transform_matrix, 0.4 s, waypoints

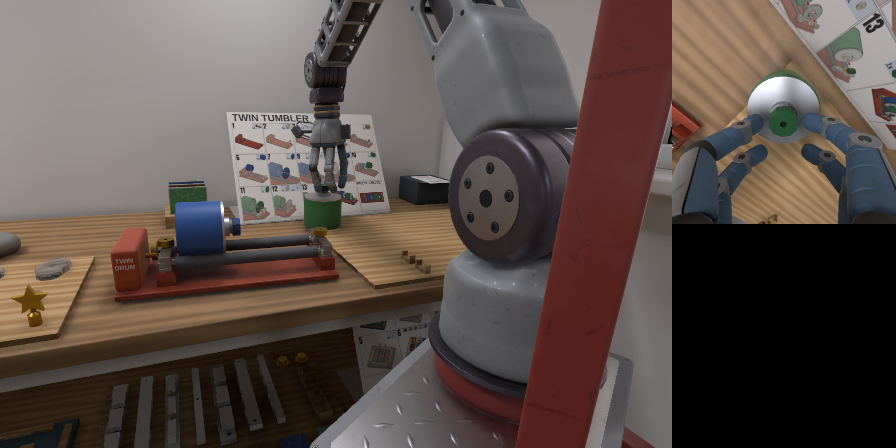R 799 -298 111, -7 -2 -100, 32 -95 0, 39, tips 18 -28 147, 18 27 147, -18 26 146, -18 -26 147. Base. Camera 205 420 290, 60 -75 -28, -78 -63 3
matrix: 0.945 0.319 -0.071 0.799 0.318 -0.948 -0.019 -0.298 -0.073 -0.004 -0.997 0.111; gripper: 0.039; thumb: 0.018 -0.028 0.147; index: 0.018 0.027 0.147; middle: -0.018 0.026 0.146; ring: -0.018 -0.026 0.147
base: 0.000 0.000 0.000

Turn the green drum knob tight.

matrix: 0.338 0.941 -0.029 0.809 0.938 -0.339 -0.066 -0.310 -0.072 -0.005 -0.997 0.112; gripper: 0.038; middle: -0.018 0.027 0.146; ring: -0.018 -0.027 0.147
